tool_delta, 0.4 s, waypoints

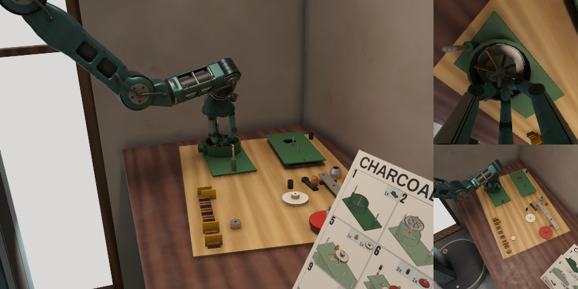R -14 504 1303, 2 100 1, 45 0 -90, 0, tips 0 -7 152, 9 5 152, -6 3 152. Base. Camera 562, -2 37 93, 100 5 0

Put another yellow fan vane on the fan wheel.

R505503503501500474506t500514492i480488487m518490487 B500500500
